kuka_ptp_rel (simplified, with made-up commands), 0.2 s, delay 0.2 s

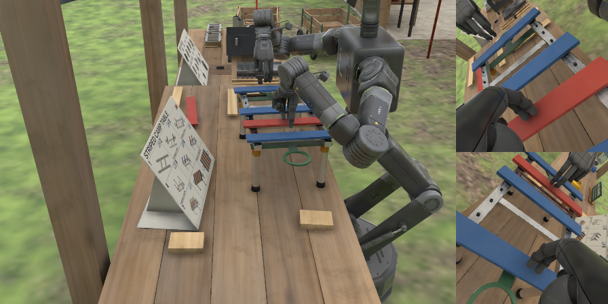R joints 70 38 -40 117 98 -99 -17, 360 -113 1053, 1 -10 -99, -2 99 -10, 59, tips 15 10 125, 24 84 126, 6 84 126, -10 40 66, -21 39 59. L joints 49 67 -20 124 111 -95 -31, 315 262 1038, -1 9 -100, -9 99 9, 62, tips 15 -10 124, 24 -87 126, 6 -87 126, -10 -40 66, -22 -39 60. Torso joints 281. Base. Camera 507 1628 1717, 1 -86 -51, -100 0 -1

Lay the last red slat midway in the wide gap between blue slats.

R: PTP_REL {A1 -3.12, A2 2.42, A3 -0.11, A4 -5.08, A5 -7.17, A6 4.73, A7 0.68}
R: GRIP(59.1)
L: GRIP(58.8)
L: SET_index({index_x -0.2, index_y 0.9, index_z -0.2})
L: SET_middle({middle_x 0.0, middle_y 1.0, middle_z 0.0})
